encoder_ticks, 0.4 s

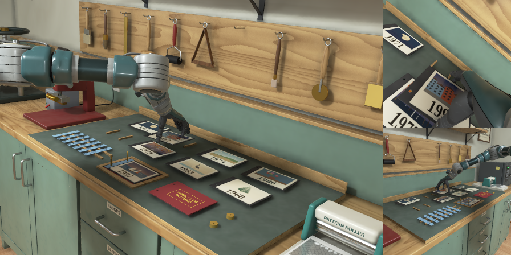R joints 78 89 -101 90 52 -41 69, 483 -579 85, 7 3 -100, 73 -68 3, 96, tips 15 -13 123, 24 125 114, 4 114 125, -15 127 113, -28 76 109. Torso joints 712. Base. Camera -1007 -529 612, 95 -9 -31, -7 -100 6
2941,3057,895,3068,2642,1577,2828,96,15,-13,123,24,125,114,4,114,125,-15,127,113,-28,76,109,712,0,0,2048

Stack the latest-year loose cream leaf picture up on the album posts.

2959,3267,824,3364,2490,1552,2977,96,14,-10,123,23,127,113,4,111,126,-15,127,112,-28,76,109,713,0,0,2048
